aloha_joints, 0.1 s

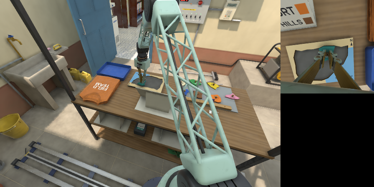R joints 7 58 82 0 41 45, 936 -105 68, 0 0 -100, 78 62 0, 13. Torso joints 224. Base. Camera 57 186 826, 67 -21 -71, -30 -95 0
[0.115, 1.004, 1.427, -0.001, 0.712, 0.788, 0.08, 0.224, 0.000, 0.000, 0.000]

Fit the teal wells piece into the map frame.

[0.115, 1.016, 1.429, -0.001, 0.697, 0.788, 0.00, 0.224, 0.000, 0.000, 0.000]
